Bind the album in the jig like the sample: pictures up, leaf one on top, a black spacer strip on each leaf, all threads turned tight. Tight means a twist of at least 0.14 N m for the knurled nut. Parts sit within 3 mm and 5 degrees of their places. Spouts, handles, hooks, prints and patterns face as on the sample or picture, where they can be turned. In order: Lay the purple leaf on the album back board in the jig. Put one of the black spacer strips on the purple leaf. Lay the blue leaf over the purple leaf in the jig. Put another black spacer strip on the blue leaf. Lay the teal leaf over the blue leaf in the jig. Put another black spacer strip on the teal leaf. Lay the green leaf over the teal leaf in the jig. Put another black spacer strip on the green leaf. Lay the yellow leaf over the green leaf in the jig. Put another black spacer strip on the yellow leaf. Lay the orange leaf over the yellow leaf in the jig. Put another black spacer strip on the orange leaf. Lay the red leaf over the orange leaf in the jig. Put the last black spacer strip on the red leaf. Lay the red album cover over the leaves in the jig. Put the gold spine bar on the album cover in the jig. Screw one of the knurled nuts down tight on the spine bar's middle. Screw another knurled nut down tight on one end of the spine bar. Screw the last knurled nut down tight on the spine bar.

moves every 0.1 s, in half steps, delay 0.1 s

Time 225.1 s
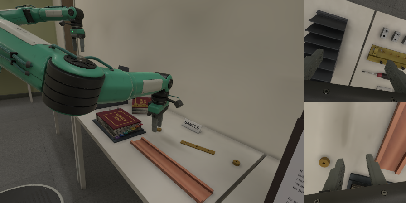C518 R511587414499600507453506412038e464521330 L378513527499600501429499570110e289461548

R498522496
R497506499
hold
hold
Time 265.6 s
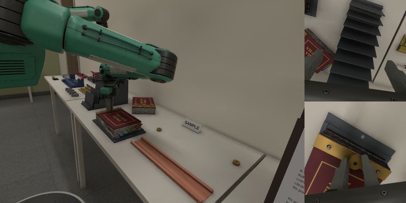C518 R446585457499600500528500596023e509516389 L421513516499600500429499570110e332461536

R498500496500604500500
R501500497500604500500e494526492
R501500497502604499500
R501500497502604499500
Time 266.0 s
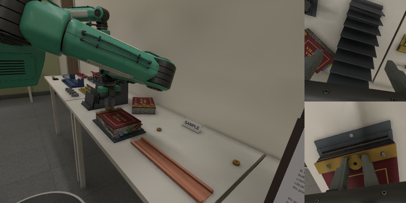C518 R446585457499600500587501549023e508522387 L421513516499600500429499570110e332461536

R500500496500604500500
R500500496500604500500
R500500496500604500500
R501500497500604500500
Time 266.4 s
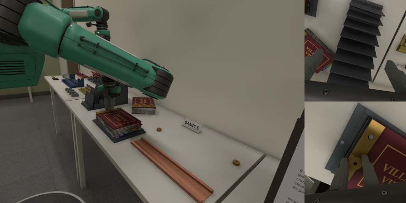C518 R446585457499600500593501463023e505532384 L421513516500600500429499570110e332461536

R501500497500604500500
R501500497500604500500
R500500496500604500500e483532492
R500500496500604500500
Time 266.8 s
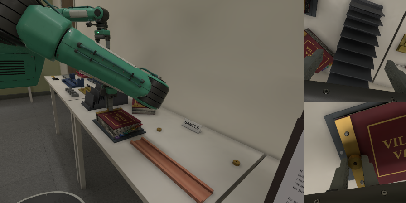C518 R446585457499600500548501412023e502538382 L421513516500600500429499570110e332461536

R500500496500604500500
R500500496500604500500
R500500496500602500500
R500500496500572500500
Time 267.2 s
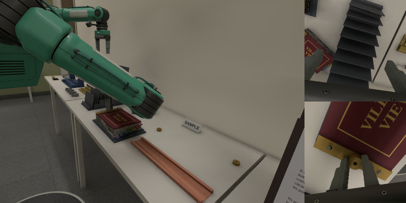C518 R446585457499600500472500404023e497546380 L421513516500600500429499570110e332461536

R500500496500530500500
hold
hold
R501498497500500500500
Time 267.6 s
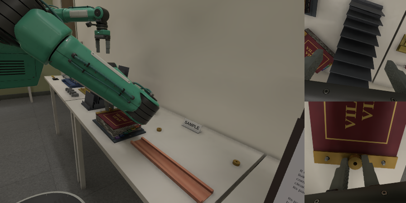C518 R446585457499600500442500418023e495549379 L421513516500600500429499570110e332461536

hold
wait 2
R501498497500500500500
hold
hold
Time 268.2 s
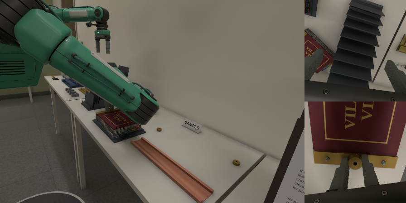C518 R446585457499600500441500419023e495549379 L421513516500600500429499570110e332461536

hold
R501498497500498500510
R499498498500498500506
R499498498
hold
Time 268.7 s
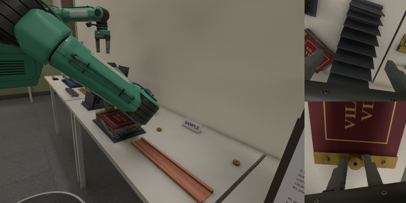C518 R446585457499600500442500419029e495549379 L421513516499600500429499570110e332461536

R499498498500496500500
R499500498500462500500
R501500497500422500500
R501500497500402500500
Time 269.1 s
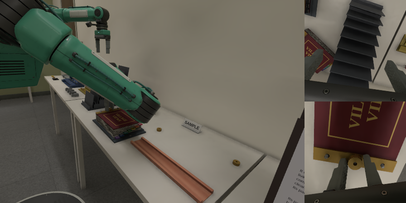C518 R446585457499600500459500409029e496548380 L421513516499600500429499570110e332461536

R499498498500396500500
R499498498502396499500
R499498498502396499500
R499498498500396500500
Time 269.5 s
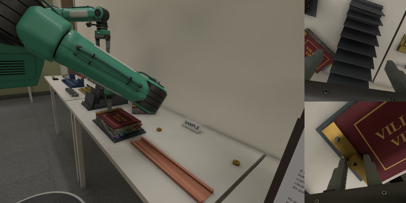C518 R446585457500600500535500406029e501540382 L421513516499600500429499570110e332461536

R499498498500396500500
R499498498500396500500
R499498498500396500500
R499498498500396500500
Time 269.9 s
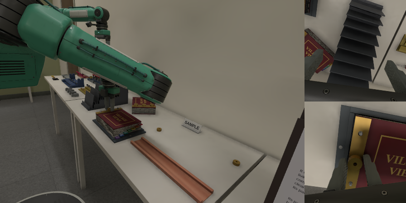C518 R446585457500600500591500459029e504532384 L421513516499600500429499570110e332461536

R499498498498398501500
R499498498500396500500
R499498498500396500500
R501498497500396500500
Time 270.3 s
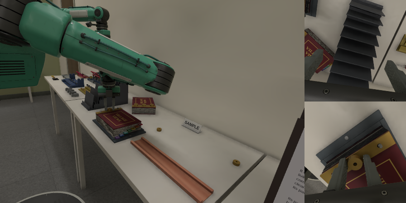C518 R446585457500600500594500535029e507525386 L421513516499600500429499570110e332461536

R499498498500396500500
R499498498500396500500
R499496498500396500500
R499498498498396501500
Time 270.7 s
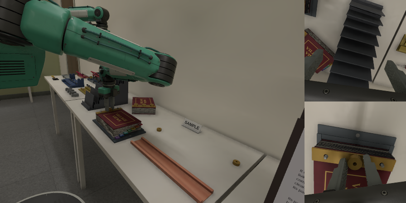C518 R446585457500600500542500591029e509518388 L421513516499600500429499570110e332461536

R499498498500396500500
R499498498500396500500
R498498496500396500500
R499498498500396500500
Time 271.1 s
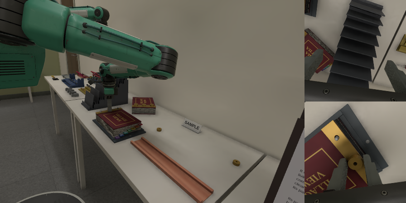C518 R446585457499600500465500594029e510512391 L421513516499600500429499570110e332461536

R499498498500398500500
R499498498500430500500
R501498497
R501498497500496500500
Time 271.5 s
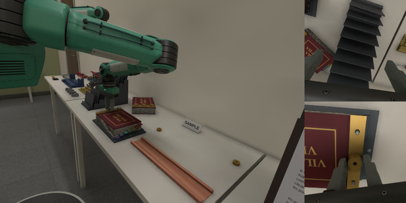C518 R446585457499600500418499557029e510507392 L421513516499600500429499570110e332461536

R501498497500500500471
hold
hold
hold
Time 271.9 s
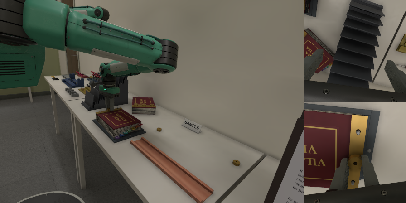C518 R446585457499600500418499557023e510507392 L421513516499600500429499570110e332461536

R499500498500504500500
R499500498500536500500e498506501
R499500498500578500500
R499500498500600500500
R499500498500606500500
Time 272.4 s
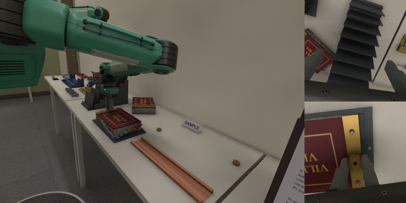C518 R446585457499600500438499578023e510509392 L421513516499600500429499570110e332461536

R499500498500606500500
R499500498500606500500
R499500498500608500500e496526491
R499500498500608500500
